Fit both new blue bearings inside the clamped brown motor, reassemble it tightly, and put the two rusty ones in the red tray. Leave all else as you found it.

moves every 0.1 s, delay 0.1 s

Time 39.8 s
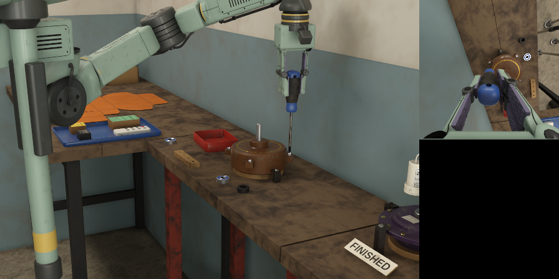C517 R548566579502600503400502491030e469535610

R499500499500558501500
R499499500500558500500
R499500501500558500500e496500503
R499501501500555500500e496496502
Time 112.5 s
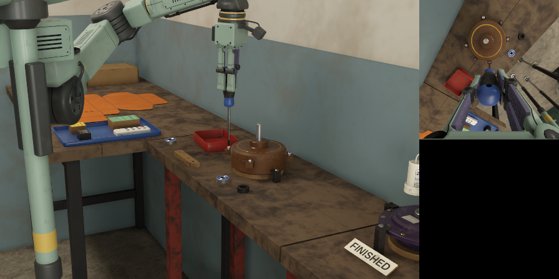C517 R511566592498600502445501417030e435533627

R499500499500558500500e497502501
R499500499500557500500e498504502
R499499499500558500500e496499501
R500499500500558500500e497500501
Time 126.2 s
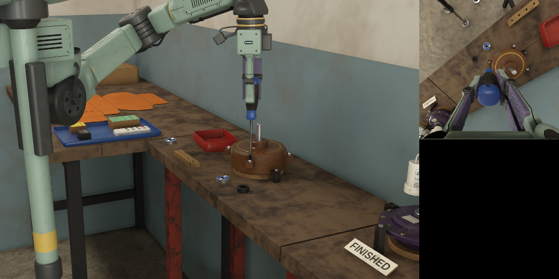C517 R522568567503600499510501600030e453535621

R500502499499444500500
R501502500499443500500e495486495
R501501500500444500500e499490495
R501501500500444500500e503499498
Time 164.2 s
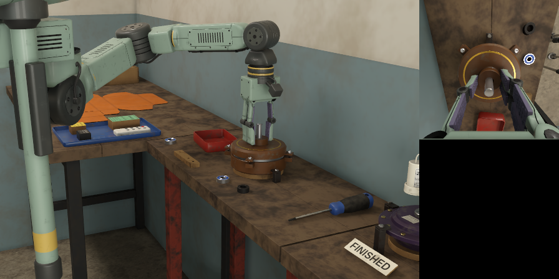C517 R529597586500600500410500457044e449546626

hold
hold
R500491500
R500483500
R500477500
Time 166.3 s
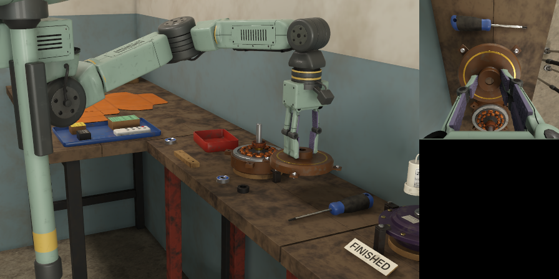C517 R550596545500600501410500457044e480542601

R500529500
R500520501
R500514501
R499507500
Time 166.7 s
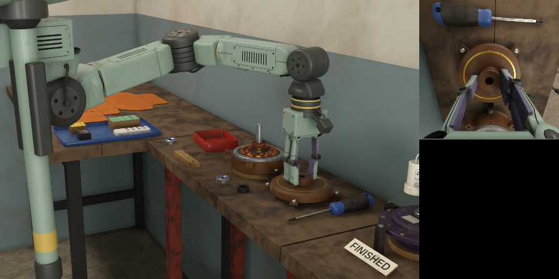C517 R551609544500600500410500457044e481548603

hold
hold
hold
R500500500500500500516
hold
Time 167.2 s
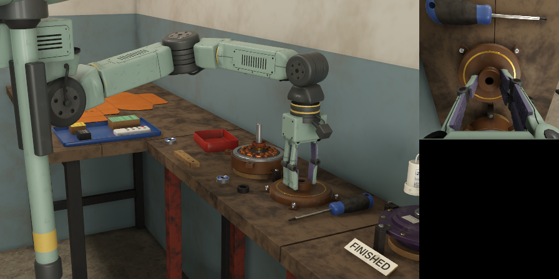C517 R550611544500600500410500457044e481549603

hold
hold
hold
hold
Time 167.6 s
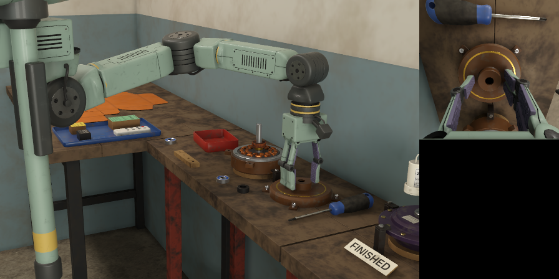C517 R550611544500600500410500457060e481549603

R500493500
R500480500
R500467502500500500492
R498459504
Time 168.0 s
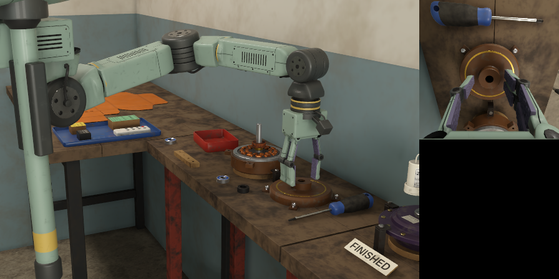C517 R550607544500600500410500457060e481547603

R494458512
R487462526
R481471538
R478480544
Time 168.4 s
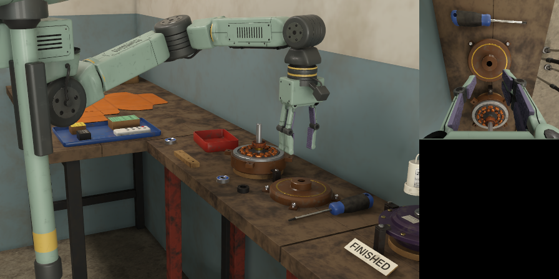C517 R548590550500600500410500457052e476539605

R477485546
R477486547
R477488546
R477491547
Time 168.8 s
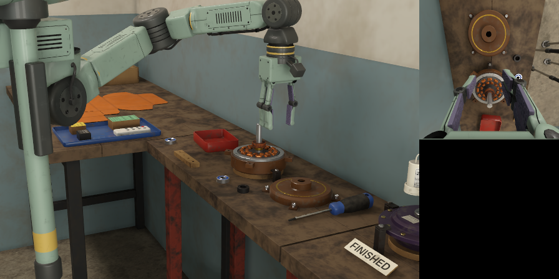C517 R538582569501600500410500457052e461536616

R481505538e472509519
R489528522
R496542509
R499541502
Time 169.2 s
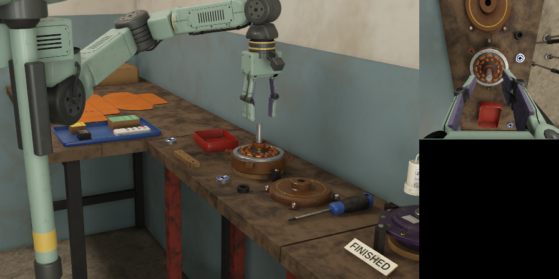C517 R530585585500600500410500457052e449539624

R500531500
R500522500
R500515500
hold
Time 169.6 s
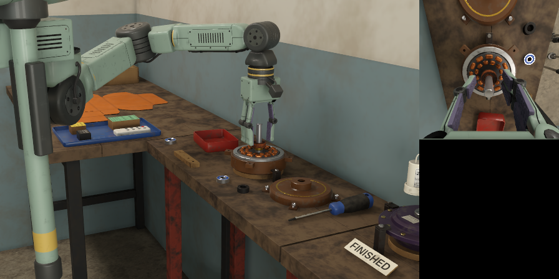C517 R530599586500600500410500457052e449546626

hold
R500499500500500500460
R500500500500500500460
R500500500500500500460
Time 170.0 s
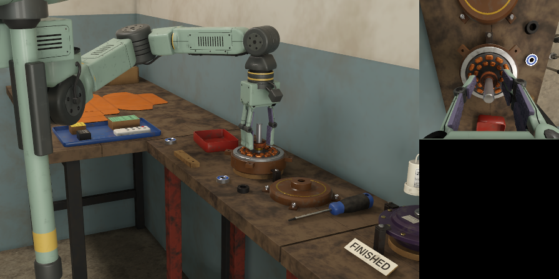C517 R529601586500600500410500457052e449547627

R500500500500500500460
R500500500500500500460
hold
hold
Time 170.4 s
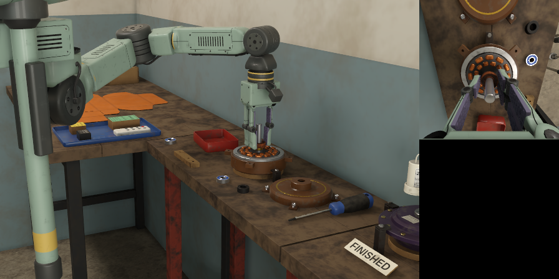C517 R530601586500600500410500457033e449547627

hold
hold
hold
R500492500
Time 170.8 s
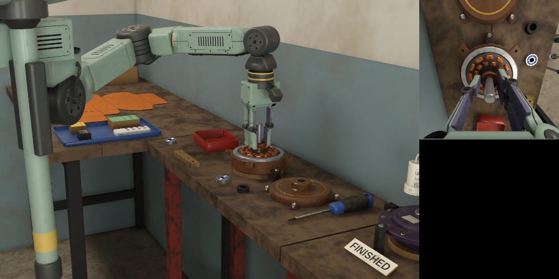C517 R530601586500600500410500457032e449547627

R500483500
R500472500
R500466499
R500459500
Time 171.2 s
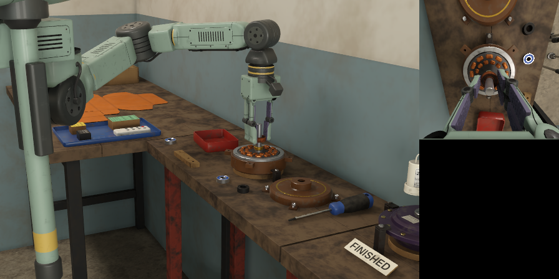C517 R530596586500600500410500457032e449544626

R499459501
R494461510
R489469521
R483484535500501500500
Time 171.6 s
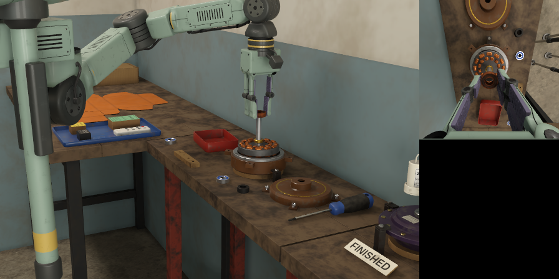C517 R529579587500600500410500457032e448537624

R478503545
R476509550500503501500
R476507549500504501500
R476506549500504500500e467503508
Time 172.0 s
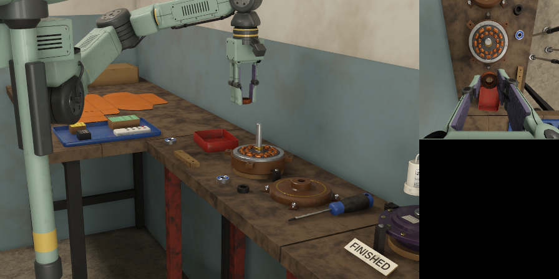C517 R520577605500600500409500459032e435538629

R476507548500504500500e466497505
R476510548501504500500e470500504
R480515542501504500500
R486525531500503500500
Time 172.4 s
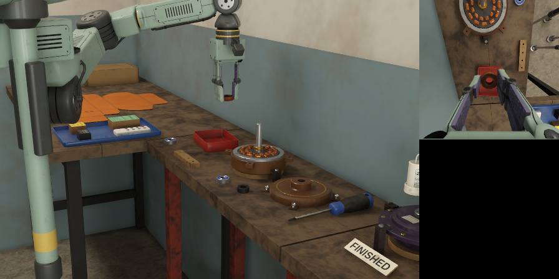C517 R509580626500600500406500465032e421539632

R492530516500502500500
R496528506
R499521501
R500512500
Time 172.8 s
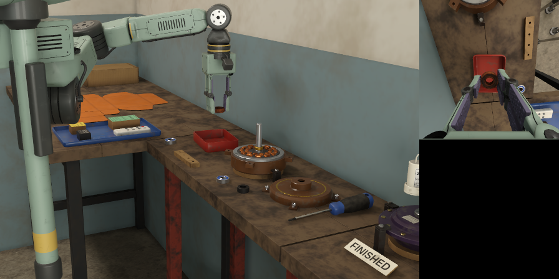C517 R505592635500600500405500468032e415546634

hold
hold
hold
hold
R500510501
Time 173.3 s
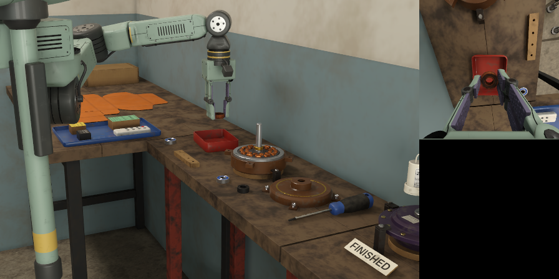C517 R505595635500600500405500468032e415547634

R499521502
R499529503500499500500
R499531503
R499530502
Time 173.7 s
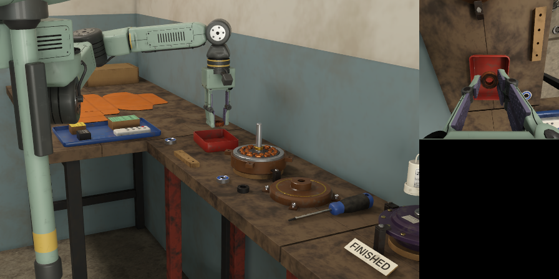C517 R505602636500600500405500468032e415551635

R500527500
R500520500
R500514500500500500510
R500507500500500500508
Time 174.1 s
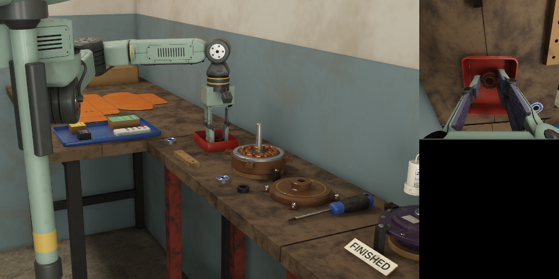C517 R504614636500600500405500468032e414557636

hold
R500500500
hold
hold
R500488500
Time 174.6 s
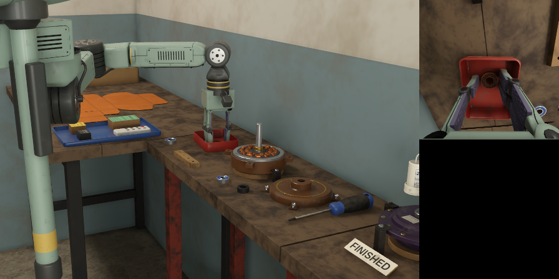C517 R504616636500600500405500468040e414557636

R500474499500500500493
R501463498
R503458495
R508460485500498500500
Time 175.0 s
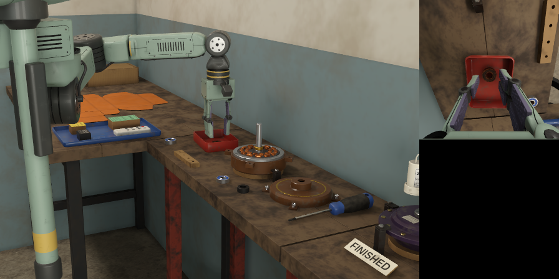C517 R505606636500600500405500467037e414553635

R513465473500497500500
R518473463500497500500
R520481458500497501500
R521485456
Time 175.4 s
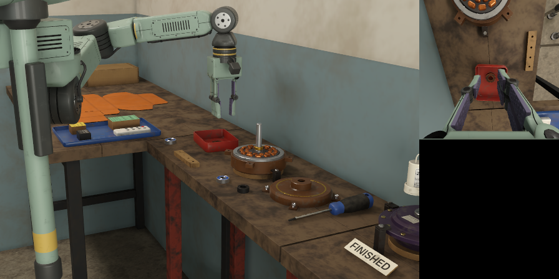C517 R510591625501600500407501464033e420544633

R522486456500498500500
R522486457500497500500
R522485456499497500500
R521485456499497499500
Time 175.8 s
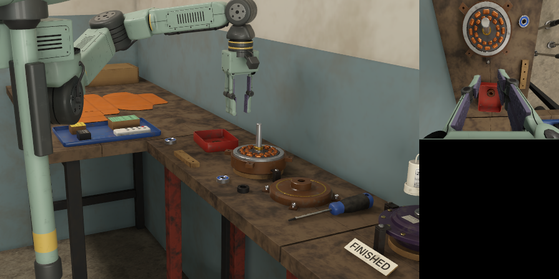C517 R519584606500600501408500461033e434538629

R520489458500497499500
R516504466
R513521475
R507530488
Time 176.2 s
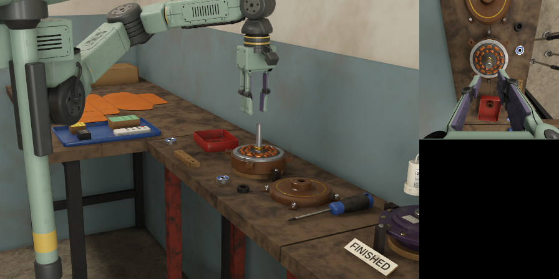C517 R528581589500600501410500457033e446534624

R502530496499500500500
R499524500
R499518501
R500509501
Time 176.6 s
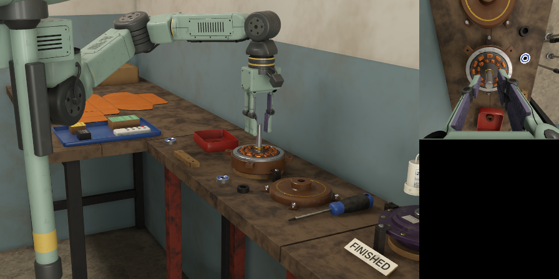C517 R530593585500600500410500457033e449540625

hold
hold
R500500500500500500466
hold
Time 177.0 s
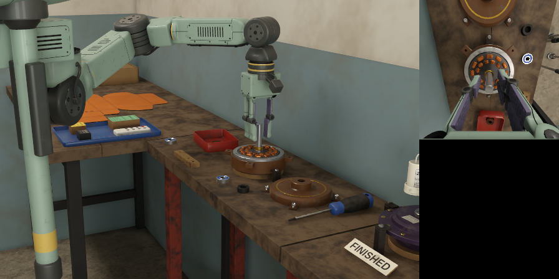C517 R530595586500600500410500457033e448541625

hold
hold
hold
hold
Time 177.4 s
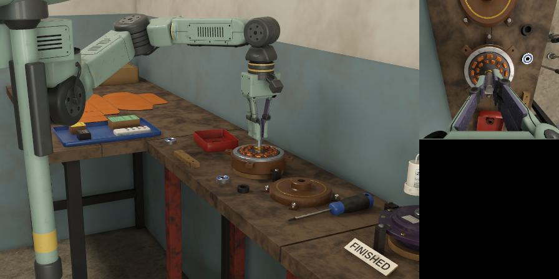C517 R530596586500600500410500457012e448541625

hold
hold
hold
hold
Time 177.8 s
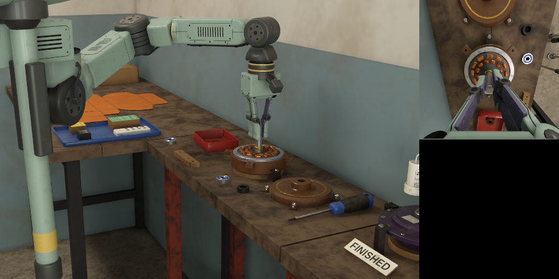C517 R530596586500600500410500457012e448541625

hold
hold
R500493500
R500486500
R500478500
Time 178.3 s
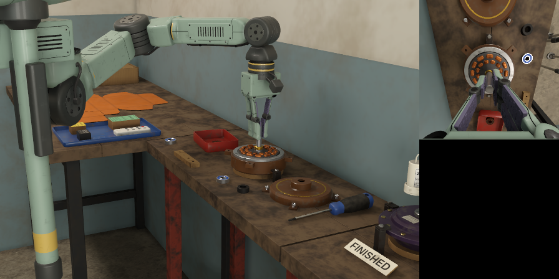C517 R530595586500600500410500457012e448541625

R499475499
R500469499
R501466497
R506468487
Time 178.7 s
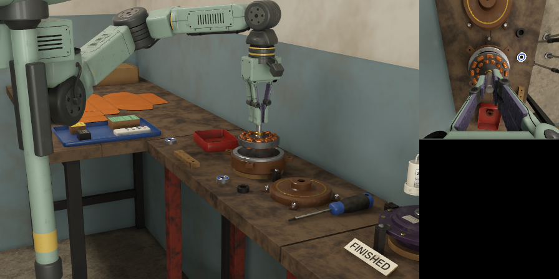C517 R530584586500600500410500457012e448536623

R512473475
R519484462
R522495456
R524500453
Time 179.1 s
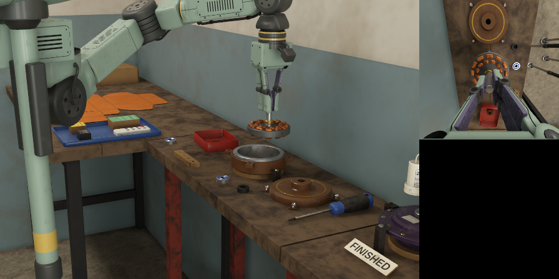C517 R536576573499600500410499457012e456531617

R523500453
R522500453
R521502456
R517509465
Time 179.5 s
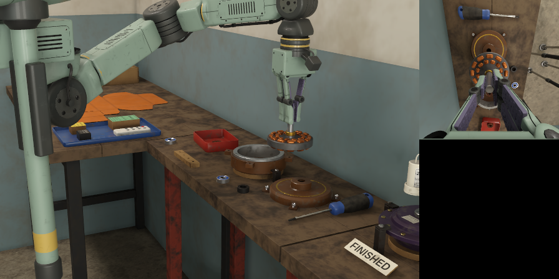C517 R546578553499600500410500457012e471530605

R512516476
R506517488
R502515496
R499508500
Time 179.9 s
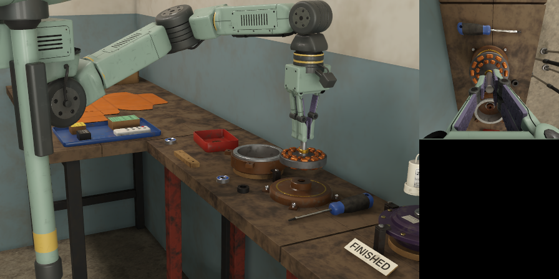C517 R551585544500600500410500457012e479533598

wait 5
R499496500
hold
R499496500
hold
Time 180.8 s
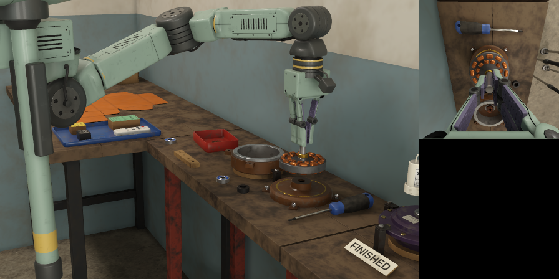C517 R550587544500600500410500457012e479535599

hold
R499504500
R499511500
R499513501
R500510500
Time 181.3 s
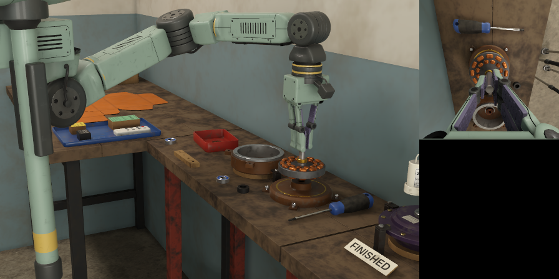C517 R550591544500600500410500457012e479536600

R500505500
hold
R499497500
hold
R499500500500500500523
hold
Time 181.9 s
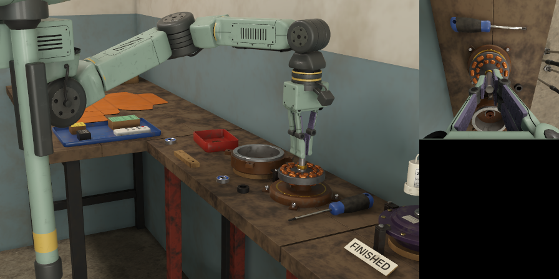C517 R550594545500600500410500457012e479538600

hold
hold
R500500500
hold
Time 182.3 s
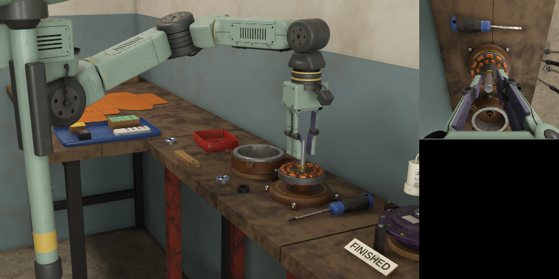C517 R550593545500600500410500457034e479538601

R500498501
R497489506
R493480513500500500510
R487480526
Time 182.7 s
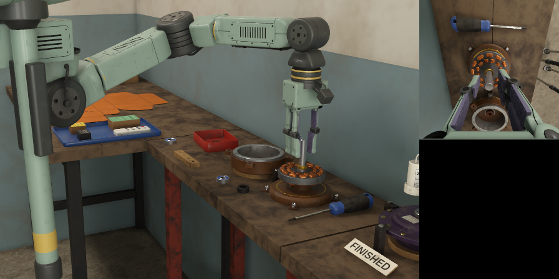C517 R550592546500600500410500457035e479537601

R481487538
R477492547
R477494548
R477495548
